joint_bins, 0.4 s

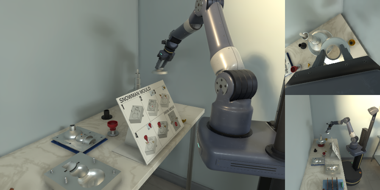R joints 63 40 67 21 46 141, 396 -535 316, 44 -30 -85, -58 -82 0, 51. Torso joints 581. Base. Camera 256 715 504, 19 -94 -29, -98 -20 0

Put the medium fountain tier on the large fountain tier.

103 137 90 111 152 158 97 128 128 128 128
